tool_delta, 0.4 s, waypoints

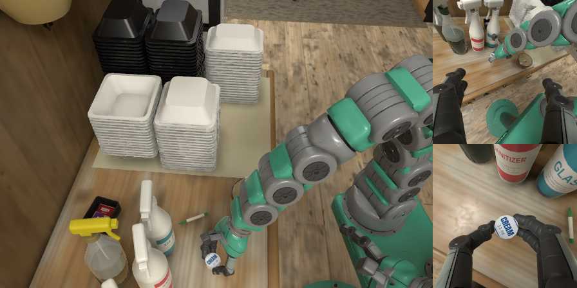R -9 838 333, -39 91 -17, -41 0 91, 24, tips 0 -20 146, 12 21 146, -12 20 147. L 185 573 216, -50 69 53, 55 -22 81, 126, tips 0 75 145, 12 -74 147, -12 -74 147. Camera 911, 0 76 65, 100 0 0

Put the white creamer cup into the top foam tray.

R547624415490496520485t500505498i500497499m500496499 L500500500
